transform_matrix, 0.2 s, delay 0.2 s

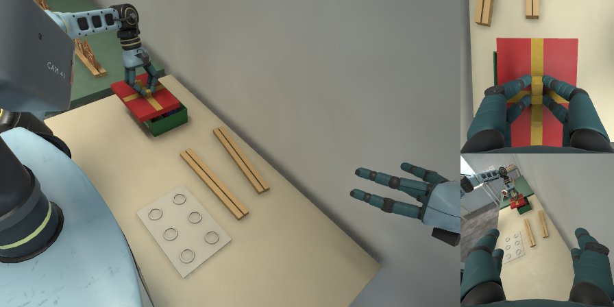R 521 -196 355, 14 88 -46, 91 -30 -30, 112, tips 19 -66 131, 19 66 131, -19 66 131, -19 -66 131. L 448 529 139, -3 -35 -94, -100 4 1, 12, tips 19 14 130, 19 -15 131, -19 -16 131, -19 15 131. Base. Camera 102 -222 743, 48 46 -75, 75 -66 7
right matrix: 0.396 0.908 0.136 0.521 0.374 -0.295 0.879 -0.196 0.839 -0.297 -0.456 0.355; gripper: 0.112; thumb: 0.019 -0.066 0.131; index: 0.019 0.066 0.131; middle: -0.019 0.066 0.131; ring: -0.019 -0.066 0.131
left matrix: -0.038 -0.999 -0.025 0.448 -0.936 0.045 -0.349 0.529 0.350 0.010 -0.937 0.139; gripper: 0.012; thumb: 0.019 0.014 0.130; index: 0.019 -0.015 0.131; middle: -0.019 -0.016 0.131; ring: -0.019 0.015 0.131
base: 0.000 0.000 0.000

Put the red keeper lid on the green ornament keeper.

right matrix: 0.396 0.908 0.135 0.521 0.373 -0.294 0.880 -0.196 0.839 -0.298 -0.455 0.355
left matrix: -0.039 -0.999 -0.015 0.486 -0.940 0.042 -0.339 0.535 0.339 0.001 -0.941 0.129; gripper: 0.000; thumb: 0.019 0.000 0.124; index: 0.019 0.011 0.118; middle: -0.019 0.008 0.119; ring: -0.019 -0.010 0.118
